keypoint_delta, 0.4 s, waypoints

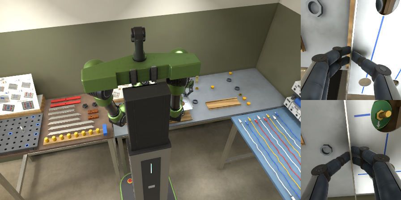R 285 1273 1433, -1 100 0, -98 -1 -21, 0, tips 0 -6 145, 12 7 146, -12 7 146. L -24 1273 1364, -1 100 -1, 98 1 21, 0, tips 0 7 144, 12 -7 146, -12 -7 146. Base. Camera 1423, -1 68 73, 100 2 0

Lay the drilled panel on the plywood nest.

R495527502504500500495500498t500530480i500474485m500477487 L495528500505499500496499498t500472482i500524486m500524486 B500500500
